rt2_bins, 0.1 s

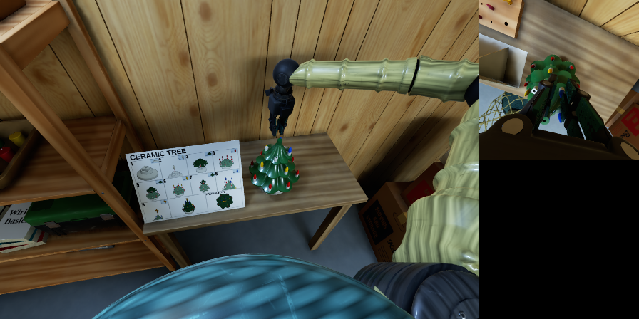R 698 -378 273, 1 1 -100, -8 -100 -1, 18. Base. Head -19 49. Camera 122 -27 847, 62 -21 -76, -32 -95 0

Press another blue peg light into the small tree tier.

0 136 143 125 127 125 127 201 128 128 128 128 128
